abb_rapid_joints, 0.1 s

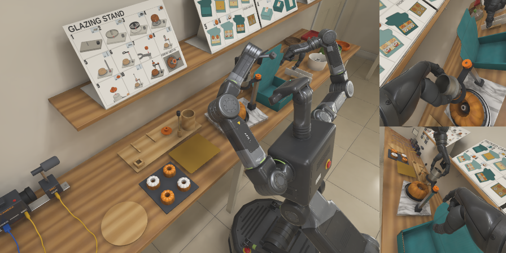R joints 129 92 -57 97 129 -94 -20, 362 -416 289, 24 24 -94, 65 68 34, 46, tips 14 5 124, 15 88 125, 7 44 74, -10 40 66, -21 39 60. L joints 145 0 -84 72 104 -68 32, 487 -183 292, 7 -9 -99, -66 74 -11, 51, tips 15 -11 124, 24 -78 125, 6 -78 125, -10 -43 56, -22 -41 51. Torso joints 116. Base. Camera -46 829 987, 48 -54 -69, -75 -67 0
T_ROB_R: MoveAbsJ [129.4,92.0,-57.1,97.3,128.9,-94.3,-19.7], vmax, fine, tool0;
T_ROB_R: g_MoveTo 46.1;
T_ROB_R: Set_thumb [14.4,5.1,124.2];
T_ROB_R: Set_index [14.7,88.4,125.4];
T_ROB_R: Set_middle [6.6,43.9,73.8];
T_ROB_R: Set_ring [-10.0,39.8,66.0];
T_ROB_R: Set_little [-21.4,39.0,59.5];
T_ROB_L: MoveAbsJ [144.6,0.3,-84.2,72.1,104.3,-67.7,32.1], vmax, fine, tool0;
T_ROB_L: g_MoveTo 51.1;
T_ROB_L: Set_thumb [14.8,-11.4,124.4];
T_ROB_L: Set_index [24.4,-77.6,125.4];
T_ROB_L: Set_middle [5.9,-77.5,124.8];
T_ROB_L: Set_ring [-10.4,-42.6,55.9];
T_ROB_L: Set_little [-21.9,-41.4,50.8];
Set_torso [115.9];
Set_base [0.0,0.0,0.0];

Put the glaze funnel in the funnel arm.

T_ROB_R: g_MoveTo 46.2;
T_ROB_R: Set_thumb [14.4,5.2,124.2];
T_ROB_R: Set_index [14.8,89.2,125.4];
T_ROB_R: Set_middle [6.6,44.1,73.4];
T_ROB_R: Set_ring [-10.1,40.2,65.4];
T_ROB_R: Set_little [-21.1,39.0,59.5];
T_ROB_L: MoveAbsJ [144.2,0.6,-84.5,73.2,103.7,-67.1,32.9], vmax, fine, tool0;
T_ROB_L: g_MoveTo 36.2;
T_ROB_L: Set_thumb [16.1,-35.5,120.4];
T_ROB_L: Set_index [22.8,-64.4,123.4];
T_ROB_L: Set_middle [5.9,-66.2,121.9];
T_ROB_L: Set_ring [-10.6,-42.8,55.6];
T_ROB_L: Set_little [-21.5,-41.3,50.7];
Set_base [0.1,0.0,0.0];
